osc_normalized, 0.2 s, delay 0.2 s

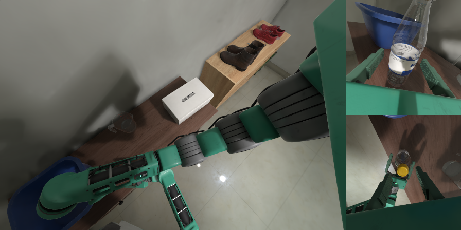R 461 118 231, 0 0 -100, 82 -58 0, 60. L 455 117 88, 93 34 -17, 34 -94 0, 95. Base. Camera 218 -53 827, 12 -34 -93, -95 -33 0

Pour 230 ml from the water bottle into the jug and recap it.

[-0.001, 0.001, 0.123, 0.000, 0.000, 0.000, -0.15, -0.136, -0.052, 0.025, 0.000, 0.000, 0.000, -0.99, 0.000, 0.000, 0.000]
